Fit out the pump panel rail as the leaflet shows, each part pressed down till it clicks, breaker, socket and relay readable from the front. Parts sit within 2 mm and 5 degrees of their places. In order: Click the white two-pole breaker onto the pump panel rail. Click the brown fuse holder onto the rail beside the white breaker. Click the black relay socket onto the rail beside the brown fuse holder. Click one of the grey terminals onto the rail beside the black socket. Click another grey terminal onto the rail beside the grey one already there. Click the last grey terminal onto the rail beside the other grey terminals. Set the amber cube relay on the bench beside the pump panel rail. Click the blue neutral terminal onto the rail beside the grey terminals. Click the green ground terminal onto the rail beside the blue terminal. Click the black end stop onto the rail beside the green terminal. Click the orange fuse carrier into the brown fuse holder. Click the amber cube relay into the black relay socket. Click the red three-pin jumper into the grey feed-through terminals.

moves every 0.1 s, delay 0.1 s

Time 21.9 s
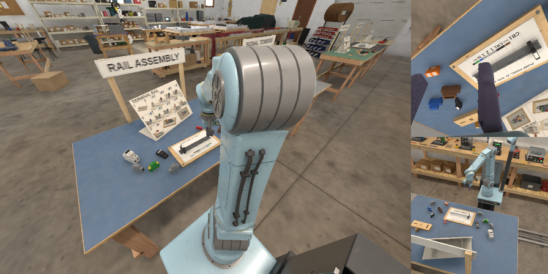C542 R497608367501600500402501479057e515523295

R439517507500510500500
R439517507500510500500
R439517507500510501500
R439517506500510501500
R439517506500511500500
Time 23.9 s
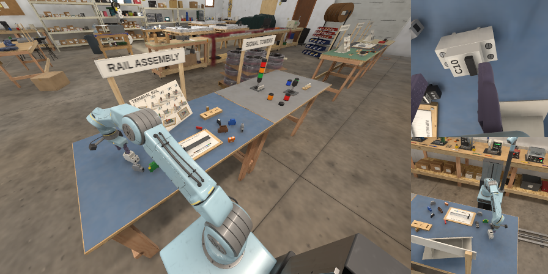C542 R382644378500600500409500542057e449572337

hold
hold
R501505504
R503511508
R504520510
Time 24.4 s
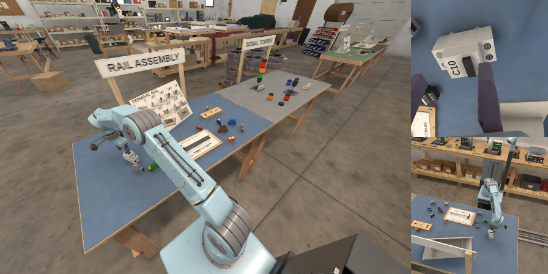C542 R383646380500600500409500541057e449573338

R505525509
R504523506499500500500
R503516502
R501509499
hold
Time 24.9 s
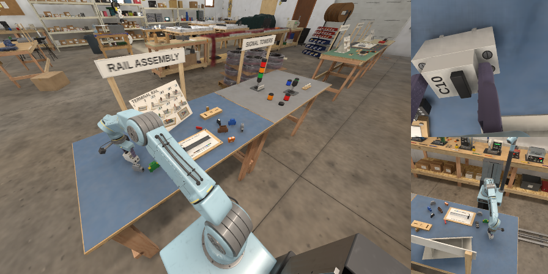C542 R384656382500600500409500541057e449577341

hold
R500499500500500500460
R500500500500500500460
R500500500500500500460
R500500500500500500460
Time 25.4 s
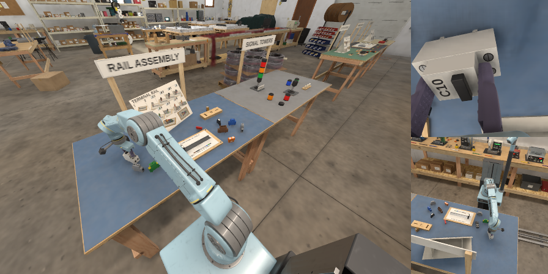C542 R384656382500600500409500541045e449577341

R500500500500500500490
R500500500500500500490
R500500500500500500490
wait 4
R500494500
R501488500500499500500
R507483501500494500500e510489502
R515482502500487500500
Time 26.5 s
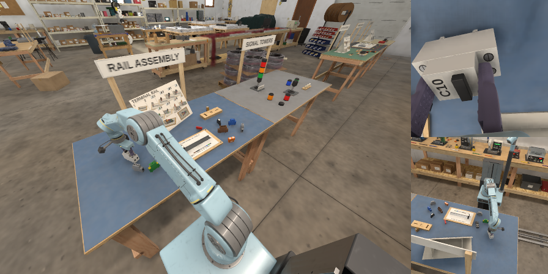C542 R386652382500600500407500538045e451574341

R524485504500480500500
R530490504500475500500
R534493505500472500500
R535492505500470500500
R535492504500471500500
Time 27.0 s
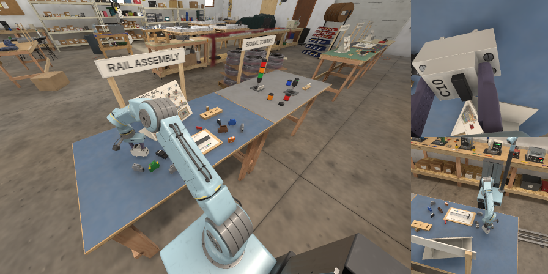C542 R402646385500600500400500490045e465563344

R535492504500471500500
R535492505500470500500
R535492505500470499500
R535493505500470499500e532488505
R536492505500470500500
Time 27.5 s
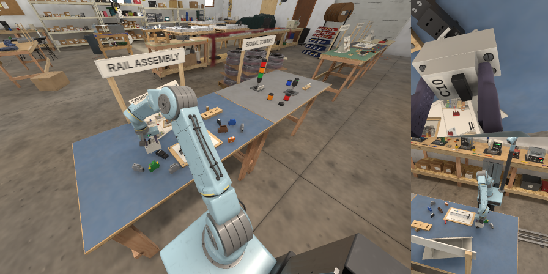C542 R421642388500600500422500438045e482554347

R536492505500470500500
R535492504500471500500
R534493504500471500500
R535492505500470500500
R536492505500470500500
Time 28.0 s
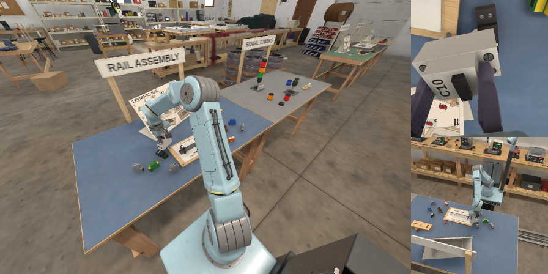C542 R439639390500600500462500407045e495549348

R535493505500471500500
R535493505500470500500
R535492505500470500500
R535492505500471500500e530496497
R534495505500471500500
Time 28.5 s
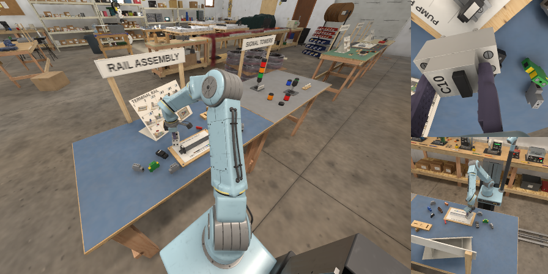C542 R460634393500600500524500403035e514545346

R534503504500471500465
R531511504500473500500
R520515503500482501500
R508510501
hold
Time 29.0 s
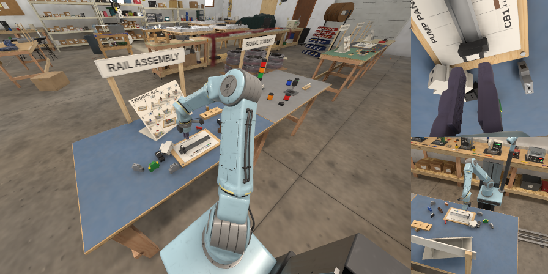C542 R473639395499600500559500419001e524546347

hold
hold
R497501500500502499540
R493503500500504497540
R487505501500507493540
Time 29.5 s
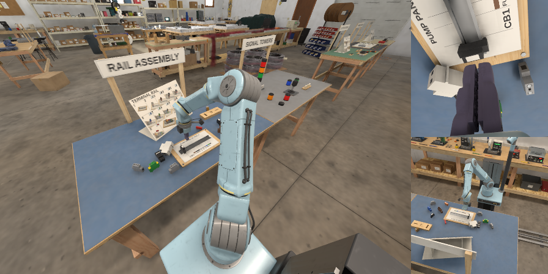C542 R472639395502600500556499417013e522546348

R481507501500510490540
R473510501501514487540
R468512502503517484532
R464513502505518482500
R462514502506519481500
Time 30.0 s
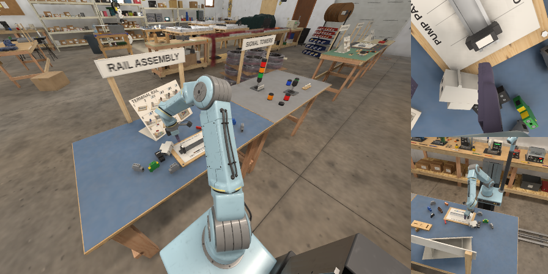C542 R457645396527596500530492405072e498553353

R460514502507520480500
R460514502508520480500
R460514502510518480500
R461513503511517481500
R464513502511515482500
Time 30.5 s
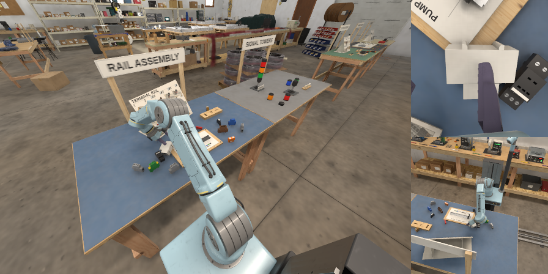C542 R435652397560580499492504400072e463575353

R468512502511513483500
R474515501509509487500
R480521501507506491500
R490521501504504494500
R497517501
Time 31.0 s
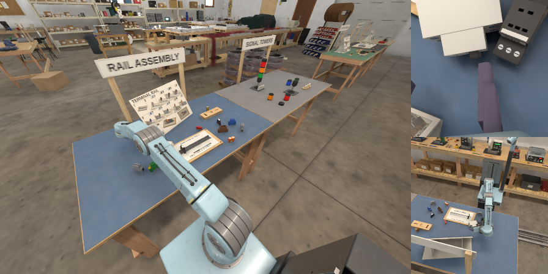C542 R422660397575566499479522405072e444598348

R500510500
R500503500500500500500
hold
hold
hold
R501502500
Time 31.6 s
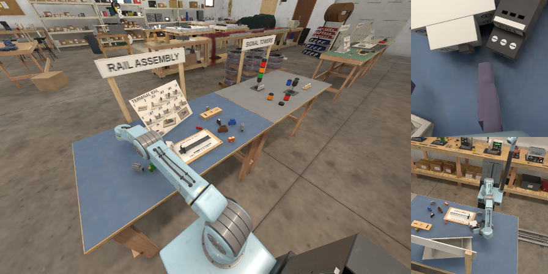C542 R422663397576565499478523405072e442604348

R502503498
R502504497
R502504497
R502504497
R503503497
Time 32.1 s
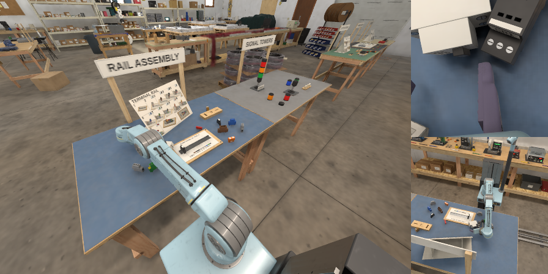C542 R423665396576565499478523405072e443602348

R503502497
R503501496
R503500496e506492502
R504500496
R504500496
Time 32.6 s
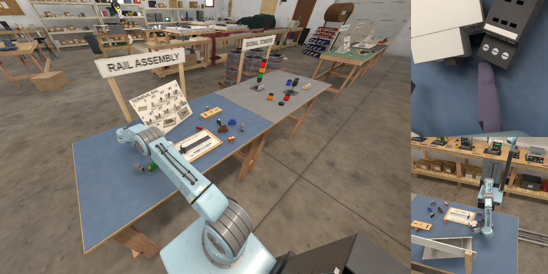C542 R425666394576566499478523405072e444599349

R503500495
R503500496
R504500496
R504500495
R503499496
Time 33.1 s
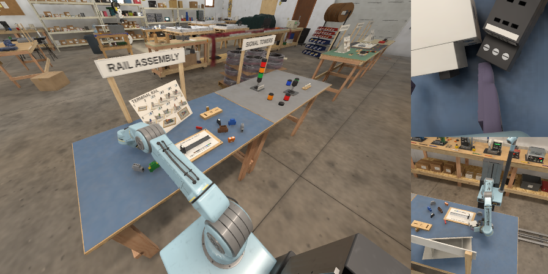C542 R427666392576565499478523405072e446596349

R503499496
R503500496
R502501497
R501500499
hold
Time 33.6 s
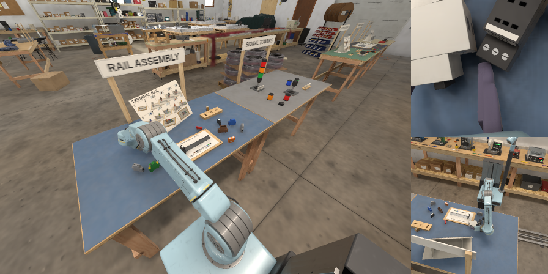C542 R428666390576565499478523405072e447593349

hold
R502499503
R504498505
R506497507
R506496508500499500486
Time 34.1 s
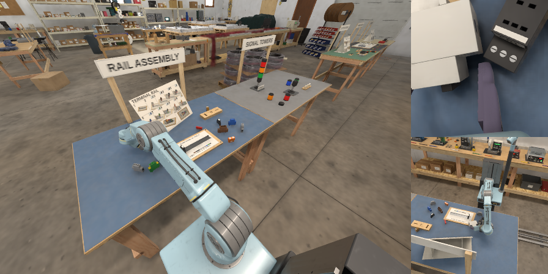C542 R430665392576565499478523405072e448592350

R505497507
R503498505
hold
hold
R500500500500500500460
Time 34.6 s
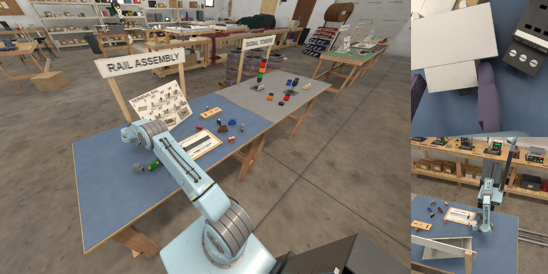C542 R431664394576565499479523405058e449592351

R500500500500500500460
R500500500500500500460
R500500500500500500490
R500500500500500500490
R500500500500500500490
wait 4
R500494500
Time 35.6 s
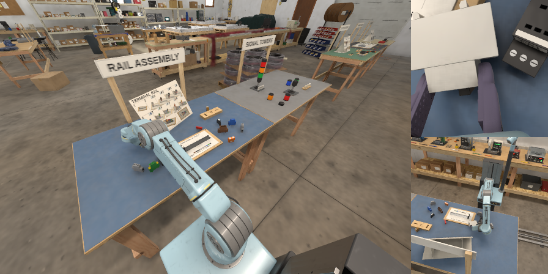C542 R431664394576565499479523405045e449592350

R500487500
R501476501498500503500
R502470504494498507500
R504472508490496513500
R504479511486494519500
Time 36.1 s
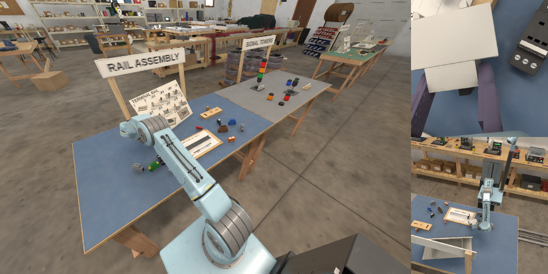C542 R432653395570571496480515403045e455582351

R505486513485492523500e540481519
R505491513485491525500
R505495513486491525500
R504497513487491525500
R504499513488491525500
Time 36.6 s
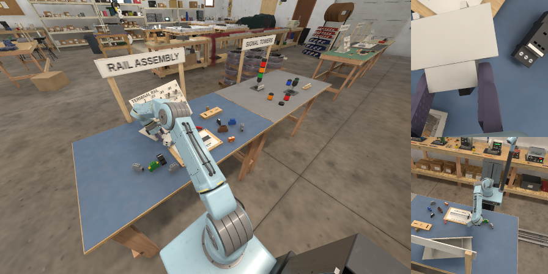C542 R434648402535592482497481402045e476575361

R504499514489490526500
R504499513491490527500
R504499513492490527500
R505499513493490527500
R504499514493491528500
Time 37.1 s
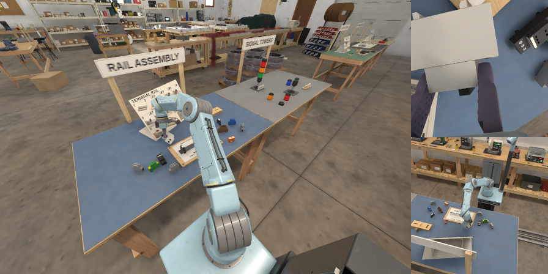C542 R436647410493594466529470409045e497578371

R505498514494491528500
R505498514496491528500e536527516
R504498514497492529500
R505500514497493528500
R504505511498494525500
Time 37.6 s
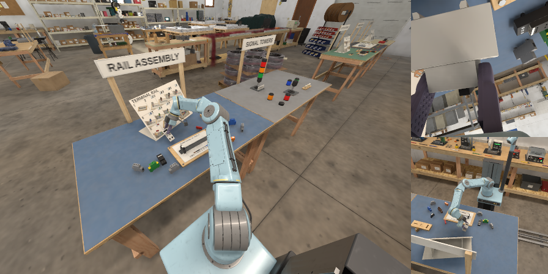C542 R439646417454576454557486419045e514593379

R504510509499496520500
R503512506500498512500
R501512502
R500507500500500501500
R500502500
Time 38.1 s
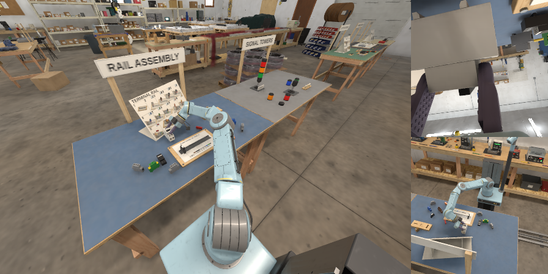C542 R440652420439562450563500423045e519603382

hold
hold
R500501500500500501500
R501502500500500502500
R501502501499500502500
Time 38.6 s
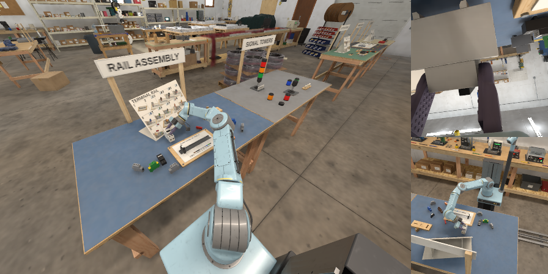C542 R440652421439561450563500423045e519604382

R501502501
R500503500500500501500
R500504500
R500504500
R500503500
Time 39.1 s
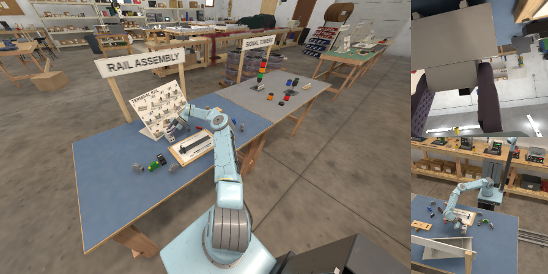C542 R441655421438560450563501423045e520606382

R501502500
R501503501
R500500500
hold
hold
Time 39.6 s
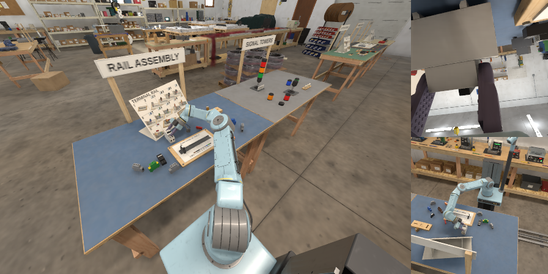C542 R441655421438560450563501423045e520606383

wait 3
R500500500500500500515
R500500500499500500513
hold
hold
R500500500
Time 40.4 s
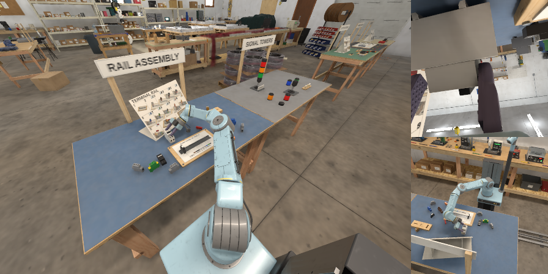C542 R441655421438559449563501423058e520606383

R502499501
R504497501
R505497501
R504497501
R504498501
R504497500
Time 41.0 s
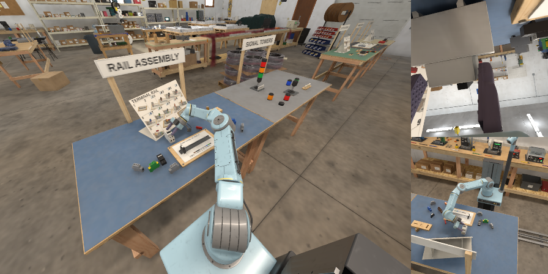C542 R443654421438559449563501423058e521605382

R502494500
R500490500501500499500
R500489500504500495500
R500490500508500490500
R500494500512500485500
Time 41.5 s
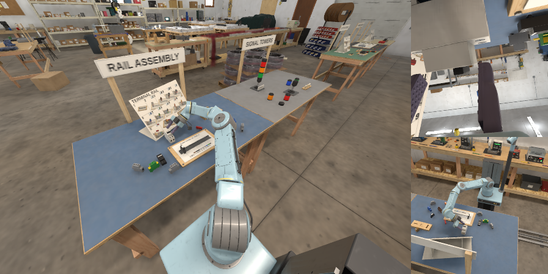C542 R443650421440563451563501423058e521601381

R500498500515499481500
R501499500517499479500
R501499501517500479500
R501499501517500479500
R501499501517500479500
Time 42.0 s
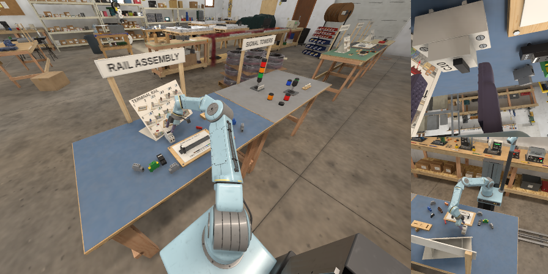C542 R444648422470592475564500423058e510580374

R501498501515500481500
R502497501512499484500
R501498501509499489500
R500499500506500493500
hold
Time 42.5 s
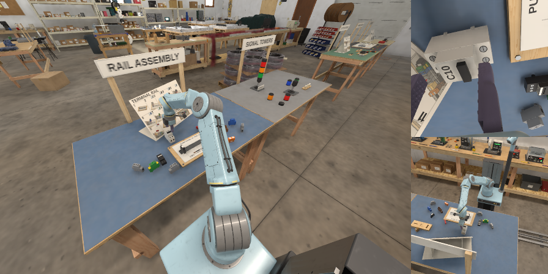C542 R444647422498600498564500423058e499571367

R500500500
hold
hold
R497503498
R493508496e498504502
